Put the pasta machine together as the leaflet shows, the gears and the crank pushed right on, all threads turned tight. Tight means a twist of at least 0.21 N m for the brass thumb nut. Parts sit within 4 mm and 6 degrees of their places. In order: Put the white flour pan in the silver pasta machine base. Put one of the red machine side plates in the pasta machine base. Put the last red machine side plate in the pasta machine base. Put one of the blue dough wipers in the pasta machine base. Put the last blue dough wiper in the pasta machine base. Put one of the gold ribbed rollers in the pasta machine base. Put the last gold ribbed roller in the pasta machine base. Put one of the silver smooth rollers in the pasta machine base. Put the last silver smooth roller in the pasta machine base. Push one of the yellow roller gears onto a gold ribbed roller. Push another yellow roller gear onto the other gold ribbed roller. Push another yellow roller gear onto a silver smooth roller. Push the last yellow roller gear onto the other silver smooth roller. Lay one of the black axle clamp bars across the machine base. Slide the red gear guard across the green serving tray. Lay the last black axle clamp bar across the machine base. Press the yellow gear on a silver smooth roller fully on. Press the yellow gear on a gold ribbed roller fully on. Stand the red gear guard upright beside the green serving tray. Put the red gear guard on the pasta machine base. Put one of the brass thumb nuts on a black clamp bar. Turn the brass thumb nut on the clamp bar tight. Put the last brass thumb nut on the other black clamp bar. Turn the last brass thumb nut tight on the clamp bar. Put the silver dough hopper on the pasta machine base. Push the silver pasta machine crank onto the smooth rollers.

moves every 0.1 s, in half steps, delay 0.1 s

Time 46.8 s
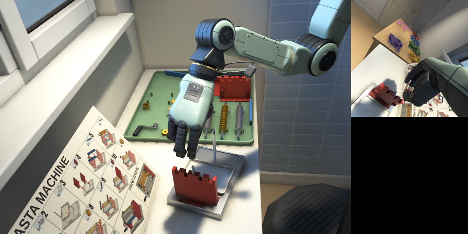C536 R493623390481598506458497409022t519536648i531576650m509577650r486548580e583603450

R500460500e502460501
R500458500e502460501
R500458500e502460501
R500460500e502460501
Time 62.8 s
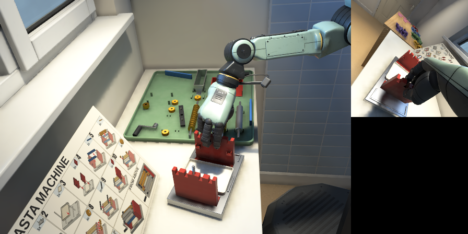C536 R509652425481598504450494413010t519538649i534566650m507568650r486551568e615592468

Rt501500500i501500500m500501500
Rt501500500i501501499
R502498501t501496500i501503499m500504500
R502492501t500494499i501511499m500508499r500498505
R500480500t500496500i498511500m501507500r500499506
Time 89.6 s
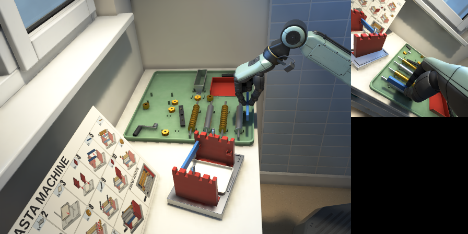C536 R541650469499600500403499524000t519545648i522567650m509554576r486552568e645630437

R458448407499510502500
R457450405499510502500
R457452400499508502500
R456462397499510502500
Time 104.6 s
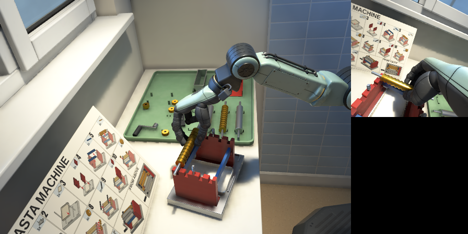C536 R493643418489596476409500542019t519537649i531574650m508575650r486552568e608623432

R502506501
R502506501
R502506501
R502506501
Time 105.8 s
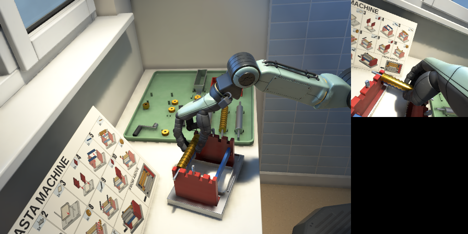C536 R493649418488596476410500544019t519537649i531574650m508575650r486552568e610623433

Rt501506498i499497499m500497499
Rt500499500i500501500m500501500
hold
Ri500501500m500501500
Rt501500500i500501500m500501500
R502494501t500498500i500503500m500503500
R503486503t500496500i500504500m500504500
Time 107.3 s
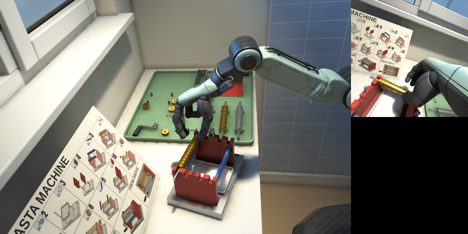C536 R494639420488596476410500544030t519532649i531580650m508580650r487549577e607623433

hold
Rt500496501i499507501m499496497
Rt500482503i497521503m498481483
Rt500467501i494533501m499472461
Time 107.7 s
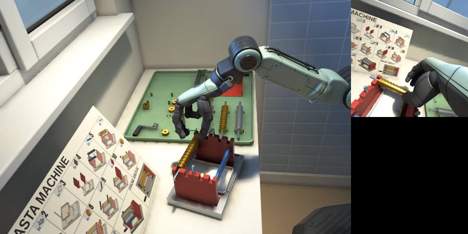C536 R494639420488596476410500544032t519530649i530584651m508578648r487548580e607623433

Rt501463498i492535497m500480454
Rt501472496i493524495m501493460
Ri495512497m501500479
Rm501499490
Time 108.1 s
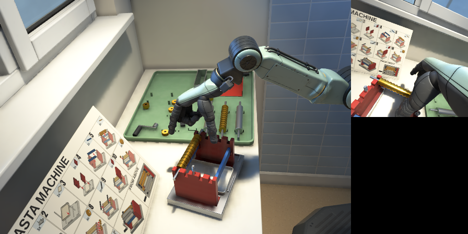C536 R494639420488596476410500544079t520490648i521623649m507553596r487548580e607623433

hold
hold
Rm500500499
R499496502t500506501i500493502
R502486505t500510501i500489502
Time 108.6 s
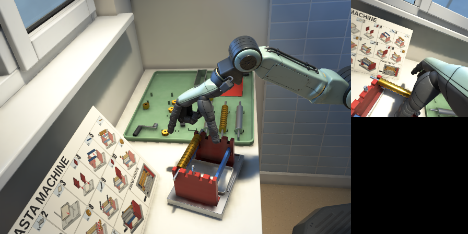C536 R494639420488596476410500544082t520487648i520625648m508552590r487548580e607623433

R507476514503498499500t500512501i500487501
R518472535504494495500t499511500i499488500
R528474559507490494500t499511500i499490500
R538494582509488493500t500511500i500490500
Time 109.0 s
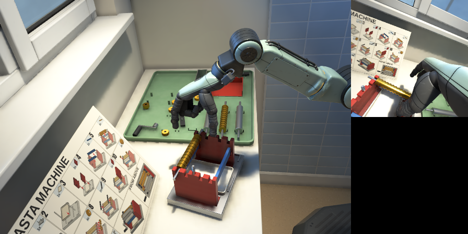C536 R496635424490597477409501542062t520500649i520610650m508552589r487548580e606622434

R545518596511486489500t500511500i500490500
R547538601511486489500t500511500i500490500
R546550599511486489500t500510500i500490500
R547556597511486489500t500510500i500489500
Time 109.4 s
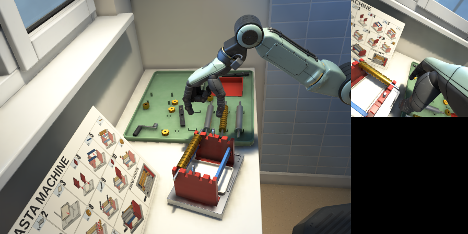C536 R506638445498599484406504533042t519514649i519598650m508552589r487548580e611624441

R544554598511486489500t500509500i500489500
R545554596511486489500t500510500i501489500
R543554589510488491500t500510500i501494500
R537552569509490493500t500500499
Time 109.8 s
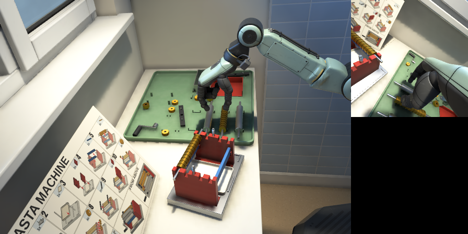C536 R516650467508599492403509522024t519525649i520585650m508552589r487548580e617626446

R525546549509494495500t501506498i501490498m500500499r500500499
R514532525t500501500i500498500m500500501r500500501
R505518509503498499500t500502500i500497499m500501500r500501500
R502510501t501510498i501491497m500500498r500500498
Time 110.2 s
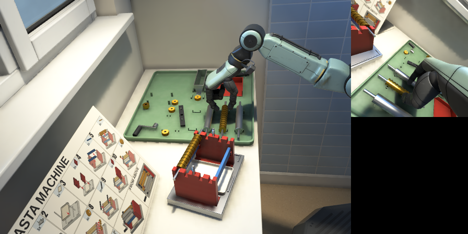C536 R522660479511599497402512518014t520531648i521576649m508552589r487548579e621627448

Rt500501500i500502500m500501500r500500499
R500500500t500503500i500498500m500499500
Rt499496502i499508502m500500502r500500502
Rr500500501
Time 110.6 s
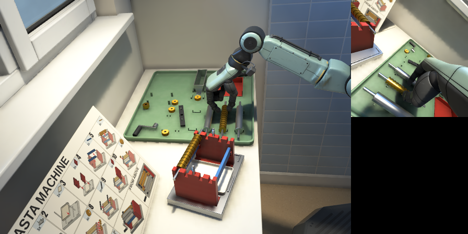C536 R523661479512599498402512517010t520535648i521576649m508553589r487548579e621627447

hold
Rt500499500
hold
R500502500
R503512499500502500500
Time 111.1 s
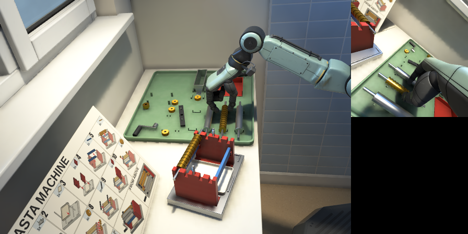C536 R523661479512599498402512517015t519532649i521580650m508553590r487548580e621627447

R504526500
R504540500500502500500
R504544502t500503500i500499500
R504532502502502501500t500506500i500496500
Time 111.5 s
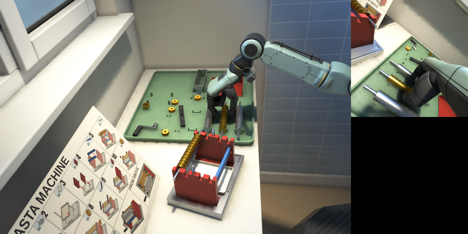C536 R523668479512599498402512518015t519532649i521580650m508553590r487548580e623627447

R503518499
Rt500505500i500501500
Rt500500499i500499500
Rt501513496i502485496m500500498r500500498
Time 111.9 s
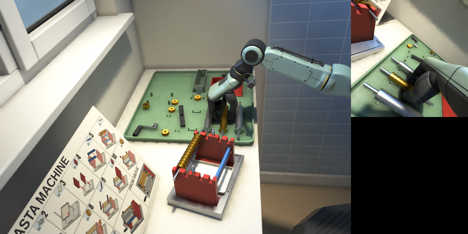C536 R524672479512599498403512519010t519537649i521579650m508553590r487548580e625628446

Rt503525491i505472491m500499496r500500496
Rt504533487i506466486
Rm500500496r500500496
R500494500t503533487m500500496r500500497
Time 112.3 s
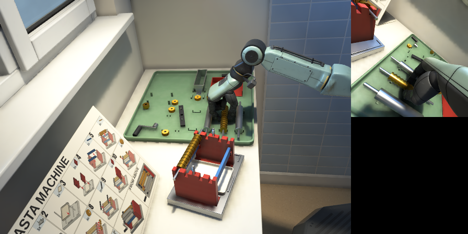C536 R524672479512599498403512519006t520539648i522576650m508552586r487548576e625628446

R500484500m500500496r500500497
R499464502i505467486m500500496r500501497
R499450502
R500456500t505533486m500500496r500501497
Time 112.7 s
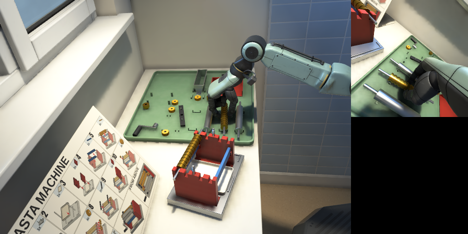C536 R524667479512599498403512519006t519539648i521576650m508552581r487549572e624628446

R500466500
R500478500m500500497r500501497
hold
Rm500501498r500501498
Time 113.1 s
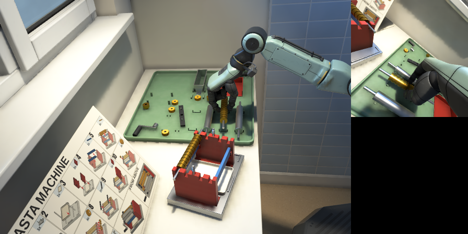C536 R524662479512599498403512519006t519539648i521576650m508552578r487550569e623627447

hold
R499494497
R496484490502502505500
R490470477503504514500
R483450456507506525500
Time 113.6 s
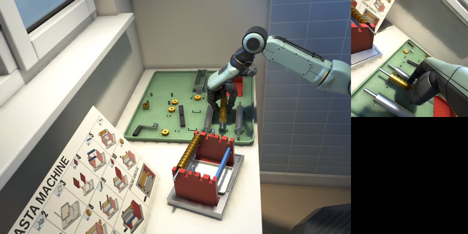C536 R523660478509600499402509520006t519539648i521576650m508553576r487551567e623627446

R476430438510508532500
R469418427512508539500
R466418419511510541500
R464430414510510543500t506533487m500501500r500501500
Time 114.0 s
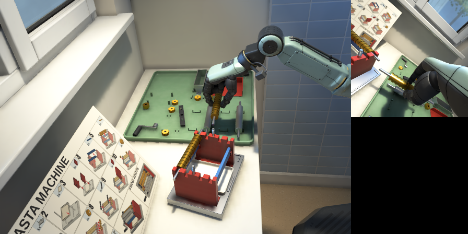C536 R514642462479597508406478527006t519539648i521576650m508553576r487551567e633629439

R463444411510510543500
R467458413510510539500
R470472414510508534500
R473482418509506532500
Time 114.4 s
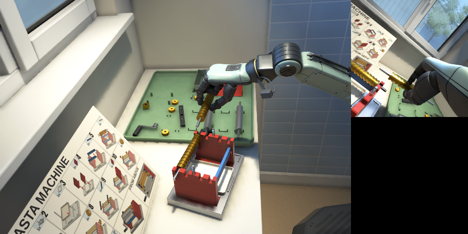C536 R506632442453586519419449530007t519539648i521576650m508554576r487552567e638630436

R477492419508506529500
R481498419508506527500
R483510420506506526500
R487524421505506524500
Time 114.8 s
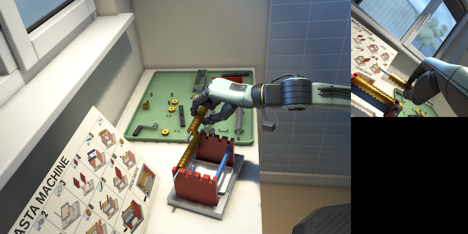C536 R501632427439575526432434530007t519538648i521575650m508554576r487552567e638630435

R490534425506504522500
R494540437505504519500
R496540453503502514500
R499528476501500507500
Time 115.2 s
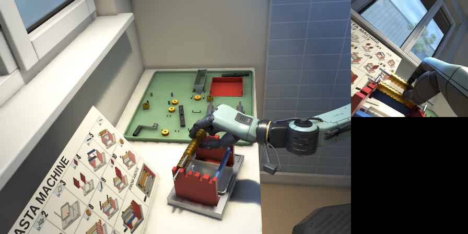C536 R498640411429563531444422529007t520538649i521575650m508554576r487552567e634629431

R500514494
R502504501
hold
R502498501
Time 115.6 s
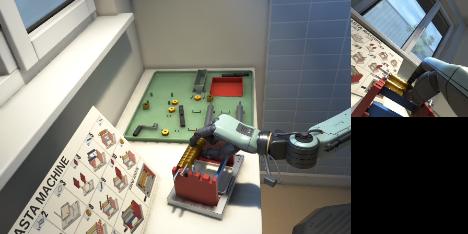C536 R498643409428562531446421529007t520538649i521575650m508554576r487552567e632629430

hold
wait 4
Rt506535486i506469487
hold
hold
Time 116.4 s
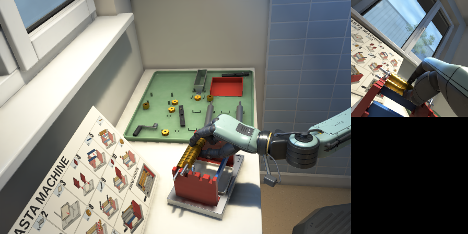C536 R498644409428562531445421529007t520538649i521575650m508554576r487552567e632629430

R502498501
R502500501504500500500
R502504501507500499500
R503508499
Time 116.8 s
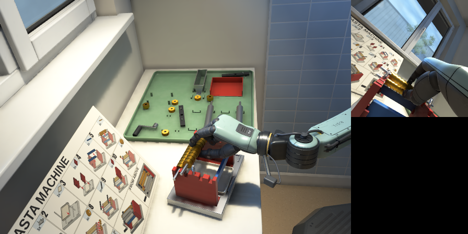C536 R498644410428561532445421527007t521538649i521575650m508554576r487552567e632629430

R503508499
R502506501
R502508501
R502508501
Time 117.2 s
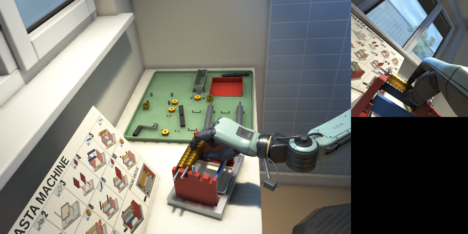C536 R498646410428561533445421527007t520538649i521575650m508554576r487552567e632629430

R501508498
R501508498t504535485
R502508501
hold
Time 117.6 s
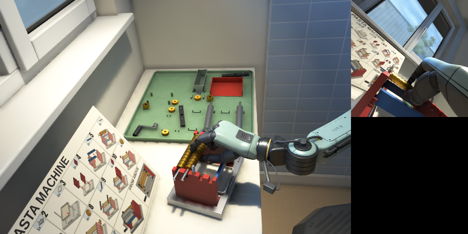C536 R498649409428561533445421527007t520538649i521575650m508554576r487552567e632629429

hold
hold
R500498500500500500500
hold
hold
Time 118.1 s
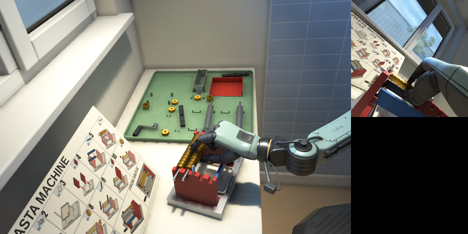C536 R498649409428561533445420526007t520538648i521575650m508554576r487552567e632629430

hold
hold
hold
hold
